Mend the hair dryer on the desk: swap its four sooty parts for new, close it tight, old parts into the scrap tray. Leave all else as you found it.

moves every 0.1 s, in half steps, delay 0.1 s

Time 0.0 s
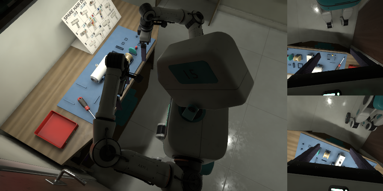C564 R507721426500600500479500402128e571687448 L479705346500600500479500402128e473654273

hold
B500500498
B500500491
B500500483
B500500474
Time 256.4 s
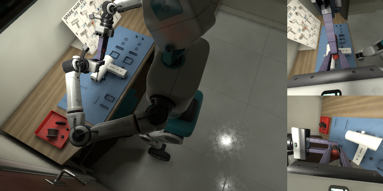C564 R442719410474572436527569567040e523683491 L442723409526573563592501462029e440693295

hold
hold
hold
R508476520
R519452544502498501500 L499502497
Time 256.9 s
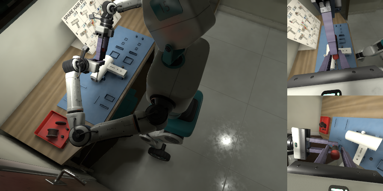C564 R443717411474572436527569567050e524682492 L442723409526573563592500462029e440693295

R526444558509488508500 L494516484498498499500
R531454557516474518500 L483532464492494497500
R529486539527454531500 L468538440477478491500
R524520521538438540500 L459536421459462486500
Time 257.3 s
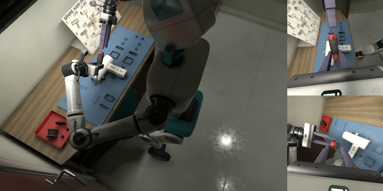C564 R449708423476576440503563578050e530679494 L438729401523577559595495469029e442693291

R522538510542428541500 L454534411450450485500
R520538509542424541500 L452536407447444486500
R522536510540422537500e491498496 L451534404448442491500e504460493
R523536513538420533500e489498495 L451532404450440495500
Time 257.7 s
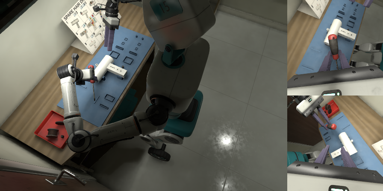C564 R454716425481586453443529577050e528680494 L428737381513593534597481515029e442685288

R523536513537418530500e489502495 L451538404451438501500
R521536512537416527500e487502494 L451550409455438506500
R522536510535416524500e484504492 L462566428466450508500
R522534510533414520500e487502494 L474576449477466506500
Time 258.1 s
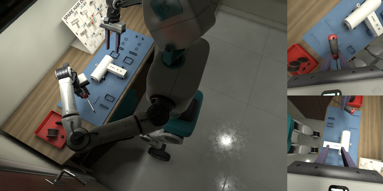C564 R459724428487594468405497530050e526681492 L418747362502600506581495559029e442682288

R523534513532412517500 L487572472488482504500
R523532513530412513500 L495554489496494502500
R524534511528410509500 L500528500
R523536513527410506500 L500508500500500500500
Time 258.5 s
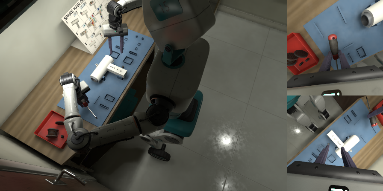C564 R464732431493598483408487462050e523682491 L416759358500600500576500565029e442687288

R523542513526408501500
R521552512524412497500e484508492
R516574508517436497500
R509592504510462500500
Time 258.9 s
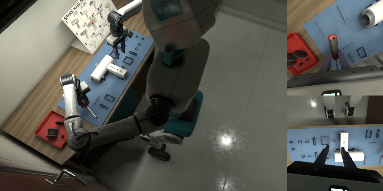C564 R468744433499600498447498415050e519685489 L416760358500600500576500565029e442687288

R505584503506482499500
R502560501
R500530500
hold
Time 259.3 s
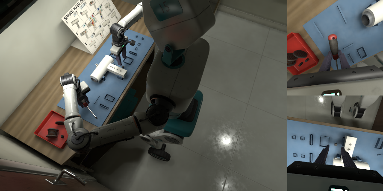C564 R468757433500600500455500411050e519691489 L416759358500600500576500565029e442687288

R500500500
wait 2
R500500500499500502480 L500518500
L498534499
L497542498
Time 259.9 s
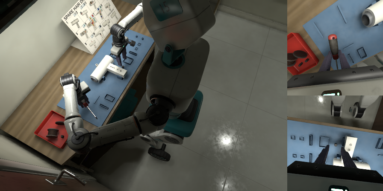C564 R469758433499600500454499411048e520691489 L416762358500600500576500565029e442688288

R500502500 L495542497
R498518499 L498538499
R496538495499502497500 L498528499
R498550496 L498516499
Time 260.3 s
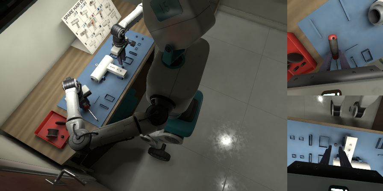C564 R468760433499600500454499411030e519693488 L416771358500600500576500565029e442692289

R498552499
R500544500
R500534500
R500518500501500503500
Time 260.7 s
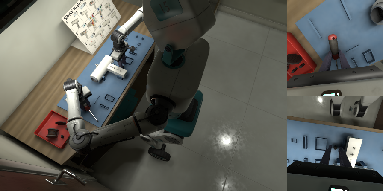C564 R468771433500600499454500411030e519698488 L416772358500600500576500565029e442692289

hold
hold
hold
R498500499500500500470 L500500500500500500514
L500500500500500500509
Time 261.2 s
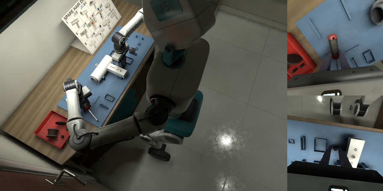C564 R468772433499600500454499411030e519698488 L416772358500600500576500565029e442692289

hold
hold
hold
hold
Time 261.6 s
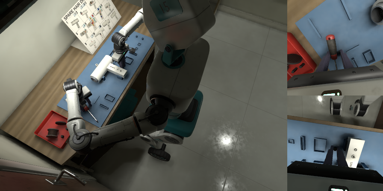C564 R468772432499600500454500411015e519698488 L416772358500600500576500565038e442692289

hold
hold
R500474500 L500470500
R500442500 L500436500
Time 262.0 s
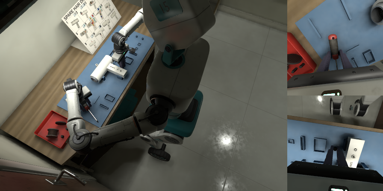C564 R468770432499600500454499411015e519697488 L416769358500600500576500565038e442691288

R498410496 L503404499
R493398486 L512388493
R478422451 L530384481
R465462423e432474447 L551392467e519452462
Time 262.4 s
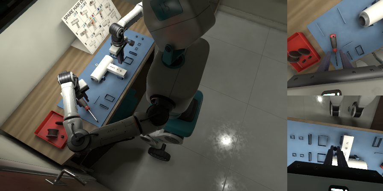C564 R466751428499600499454499411015e514689485 L419746356500600501576500565038e444682285

R471504437 L569410455
R484530470 L577428451
R496528492 L567448458
L550466469
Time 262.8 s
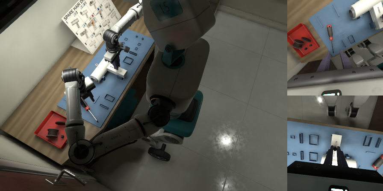C564 R461754419500600500454500411015e507689479 L434730347499600501576500565038e449676274

R498502499 L528484483
hold
L500500500
L500500500498500499500
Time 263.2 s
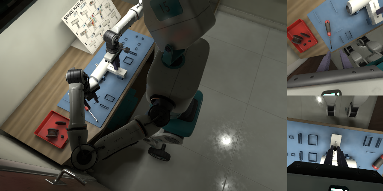C564 R461754419499600500454499411015e507689479 L437727344500600500576500565038e451675272

hold
hold
R499502502
R499504502
R501508503
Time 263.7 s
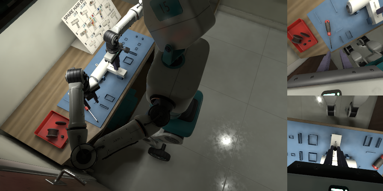C564 R461754419499600500454500411015e507690479 L437727344500600500576500565038e450675272

R500510500
R500512500
R500512500
R500514500
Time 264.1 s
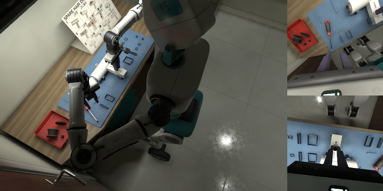C564 R461757419500600500454500411015e507691479 L437727344500600500576500565038e450675272

R500514500
hold
hold
hold
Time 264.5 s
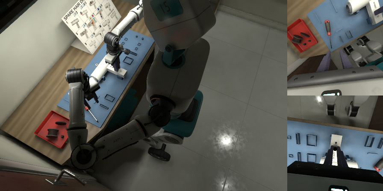C564 R461758419499600500454499411015e507691479 L437727344500600500576500565038e450675272

R500500500
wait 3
R499502502500500500515
hold
hold
